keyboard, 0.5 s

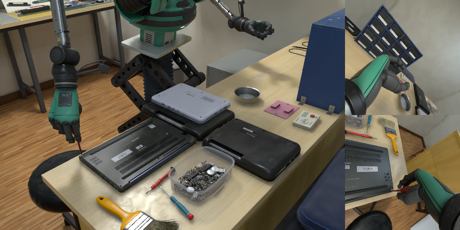R -286 496 727, -8 98 17, 9 17 -98, 10, tips 15 32 124, 24 58 125, 6 56 125, -10 43 56, -22 42 51. L 365 377 1314, -19 2 -98, -98 3 20, 42, tips 15 -18 124, 23 -75 126, 6 -75 125, -10 -40 66, -21 -39 60. Base. Camera 584, -1 51 86, 100 2 0

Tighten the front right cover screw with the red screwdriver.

R> d1 r11 s1 q23 x9
